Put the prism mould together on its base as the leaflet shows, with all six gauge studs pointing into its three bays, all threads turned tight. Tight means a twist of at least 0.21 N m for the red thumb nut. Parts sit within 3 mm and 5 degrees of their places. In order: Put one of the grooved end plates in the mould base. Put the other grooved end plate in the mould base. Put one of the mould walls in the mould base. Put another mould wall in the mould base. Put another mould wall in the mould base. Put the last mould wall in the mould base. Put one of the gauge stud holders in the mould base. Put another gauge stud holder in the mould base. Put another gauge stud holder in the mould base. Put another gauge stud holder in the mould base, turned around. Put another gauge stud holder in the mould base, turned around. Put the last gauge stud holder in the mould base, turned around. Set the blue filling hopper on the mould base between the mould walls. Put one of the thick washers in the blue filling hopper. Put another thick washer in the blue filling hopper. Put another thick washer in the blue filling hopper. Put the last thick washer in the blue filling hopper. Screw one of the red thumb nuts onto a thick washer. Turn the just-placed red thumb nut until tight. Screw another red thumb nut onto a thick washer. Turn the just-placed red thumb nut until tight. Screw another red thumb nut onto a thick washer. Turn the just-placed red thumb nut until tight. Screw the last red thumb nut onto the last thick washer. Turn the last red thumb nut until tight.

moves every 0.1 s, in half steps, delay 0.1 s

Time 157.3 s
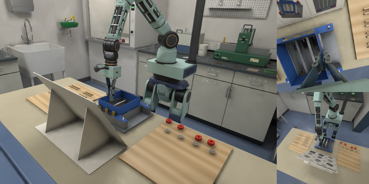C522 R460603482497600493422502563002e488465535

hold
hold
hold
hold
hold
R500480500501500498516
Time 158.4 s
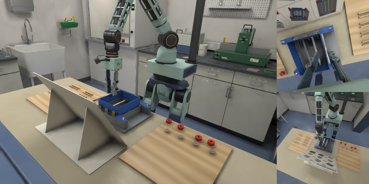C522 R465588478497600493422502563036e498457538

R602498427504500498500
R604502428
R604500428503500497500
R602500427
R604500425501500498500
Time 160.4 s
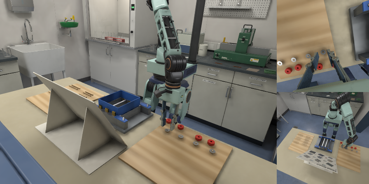C522 R534609429499600499423500563036e517478491

hold
hold
hold
R500508500
R499516502
R499518502
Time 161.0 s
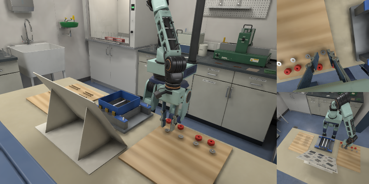C522 R534611430499600499423500563036e517479490

R500514500
R500510500
R499506502
R499504502
hold
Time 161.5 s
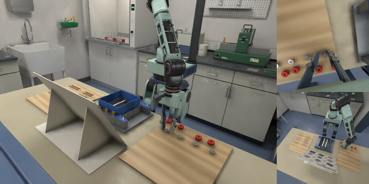C522 R534613430499600499423500563036e517480489

hold
hold
R500498500501500498464
hold
hold
hold
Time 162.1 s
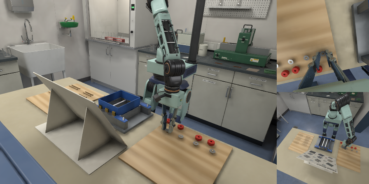C522 R534613430500600500423500563022e517480489

hold
hold
R500490500
R500470500e494484513
R500450500e493474523
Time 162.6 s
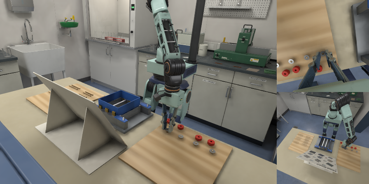C522 R534610430500600499423500563022e516479490

R500436500e498468530
R495428503e497464534
R484424507
R457432516
R427448527
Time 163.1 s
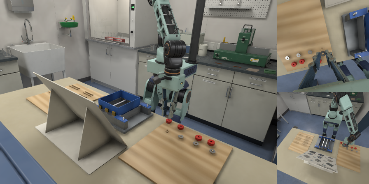C522 R529591432500600499422500563022e515468501

R402468537
R387488545
R382498546
R379500546e451500542
R379500546e451502542
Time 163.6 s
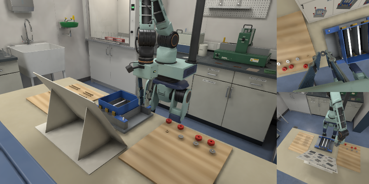C522 R498587444500600499422501563022e503464514

R380502547e455504540
R380502547e457508537
R377500548e456512536
R379500546e457514534
R377500548e457518532
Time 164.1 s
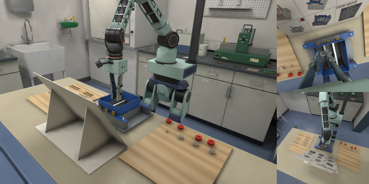C522 R465587457500600499422501563022e490467525

R380500547e455522530
R382500546e457528529
R401512539
R424530530
R457538516
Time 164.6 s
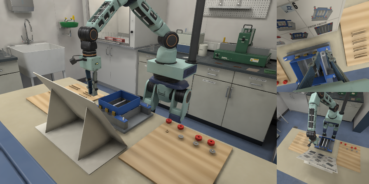C522 R436590468501600500422501563022e478475531

R482538506
R497530500
R500520500
R500510500
hold
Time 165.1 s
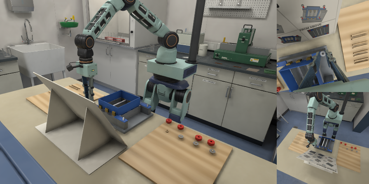C522 R434597469500600500422500563022e476479530

hold
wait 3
R502500501
R503500503
R506502502
R507502504
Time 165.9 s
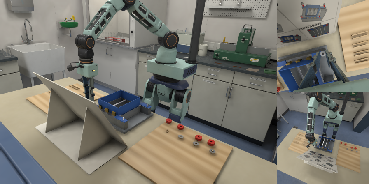C522 R435597470500600500423500563022e476479530

R509502505500500503500
R509504505
R506508502
R502512501
R500512500
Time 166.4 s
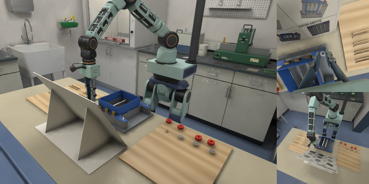C522 R436599471499600500423499563022e477478530

R500510500
R500510500
R500498500
hold
R500496500
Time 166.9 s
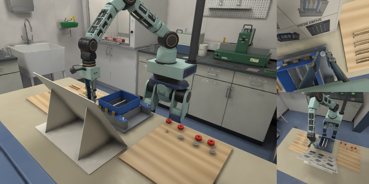C522 R436600471499600500423499563022e477478530

hold
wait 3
R499496502
hold
hold
R500506500
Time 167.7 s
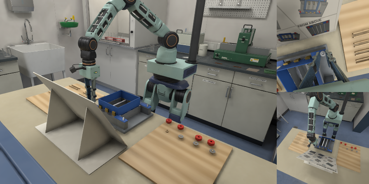C522 R436599471499600500423499563022e477478530

R500510500
R500512500
R500512500
R500510500
R500508500
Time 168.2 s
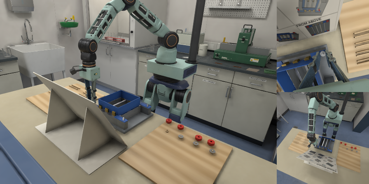C522 R436602471499600500423499563022e476479529

R500506500
R500506500
hold
R500500500
hold
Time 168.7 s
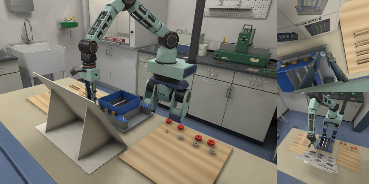C522 R436603471499600500423499563022e476480529

hold
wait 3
R500500500500500500514
hold
hold
hold
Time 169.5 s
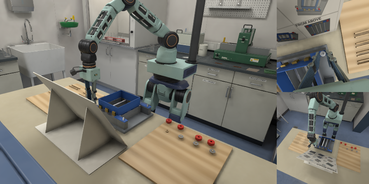C522 R436603471499600500423499563035e476479529

hold
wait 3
R500480500
R504454498
R518430492
R540422481
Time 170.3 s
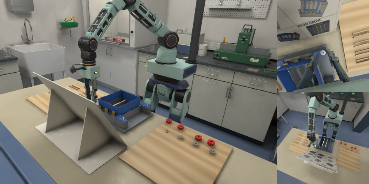C522 R437596471499600500423499563036e479474531

R572448465
R604482452501500498500
R615500446
R615500446e536486468
R617500447
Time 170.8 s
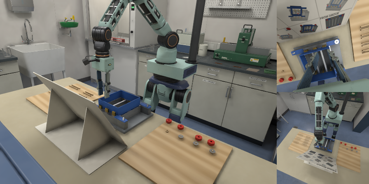C522 R461587459499600500423499563036e492466524

R614500447
R616500444
R615500446
R617500447
R617500447e535506459
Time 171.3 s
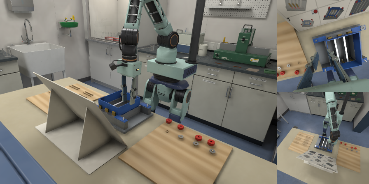C522 R493587444499600500423499563036e504465513

R615500446
R612500446498500499500
R618500446
R617502447
R611506448
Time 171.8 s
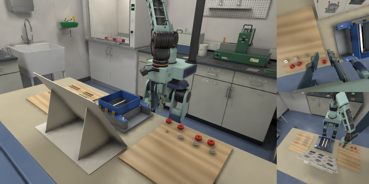C522 R526587429499600500423499563036e516469499

R601516453
R578538464
R552562476e517544459
R522568487
R505562497
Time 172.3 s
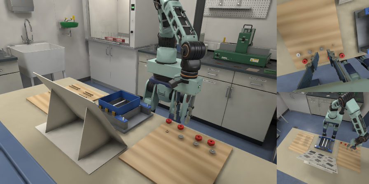C522 R547597419499600500423499563036e525480487

R500550500
R500538500
R500524500
R499512502
R499506502
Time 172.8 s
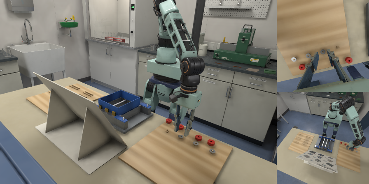C522 R547608419499600500423500563036e525484484

R500502500
hold
hold
hold
R500510500
R502518501
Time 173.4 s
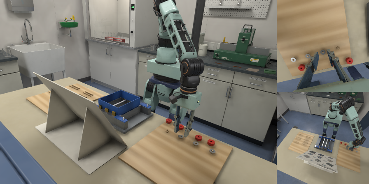C522 R547609419499600499423500563036e525485484

R502520501
R501516498
R500510497
R500506500
hold
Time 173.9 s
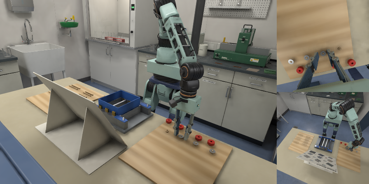C522 R547613419499600500423500563036e525487482

hold
hold
R500500500500500500464
hold
hold
hold
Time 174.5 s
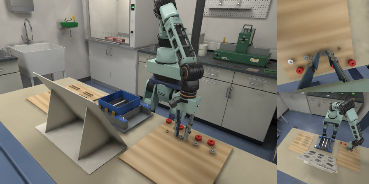C522 R548613419499600499423500563023e525487482

hold
hold
R500490500
R500470500
R498450499
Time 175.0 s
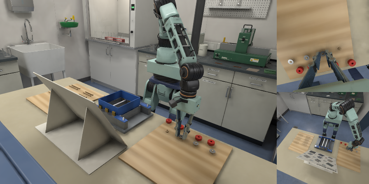C522 R548611419499600499423500563022e525485483

R498436499
R495430506
R487426515e484458537
R471432531
R446446554501500498500
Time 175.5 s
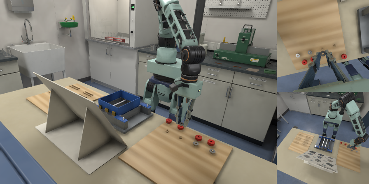C522 R545593421499600499422500563022e523473493

R426466574
R416486586
R412498590
R411502592
R411500592
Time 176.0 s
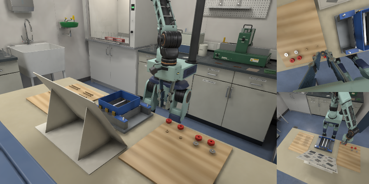C522 R524587443500600498422501563022e514460513

R408500592e472474566
R408500592e475478566
R409500593e482480564
R409500593e485482561
R412500590e487486555
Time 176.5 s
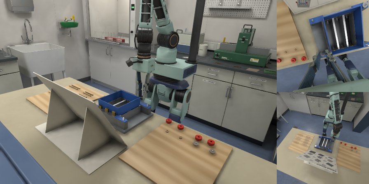C522 R499587469500600499422501563022e508454531

R409500591e487490555
R411500592e487494552
R412500590e488496548
R413500589e485500545
R426510574e477506533
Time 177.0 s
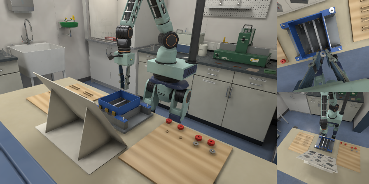C522 R474587494500600499422501563022e504452546

R447530555e469514515
R469540534503500503500e467518501
R485538514
R496530502
R501520498
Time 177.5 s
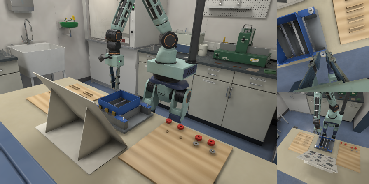C522 R463595505500600500422500563022e496456547

R501510498
hold
R500500500
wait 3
R502500501
R505502504
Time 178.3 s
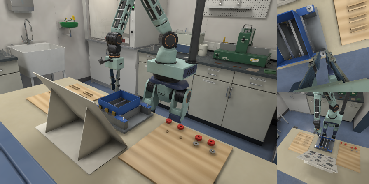C522 R463597505499600500422499563022e495457546

R506504505
R508506507
R508506507498500499500
R506506505
R503508503
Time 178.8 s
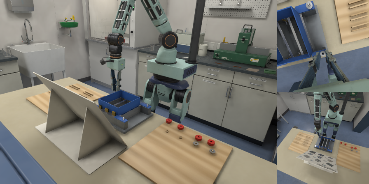C522 R465599506500600500422500563022e495457547

R500512500
R500512500
R500510500
R500510500
R500512500
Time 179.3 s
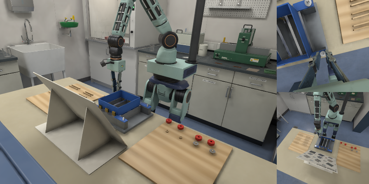C522 R465601507500600499422500563022e493458545

R500510500
R500506500
R500504500
R500506500
R500500500
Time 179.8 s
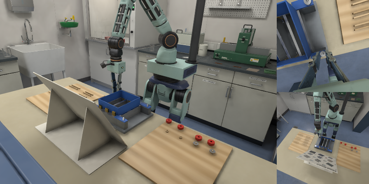C522 R465603507500600499422500563022e493459545

hold
hold
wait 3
R500500500500500500514
hold
hold
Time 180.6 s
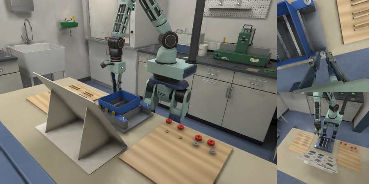C522 R465603507500600499422500563027e493459545

hold
hold
hold
R500478500
R503454497
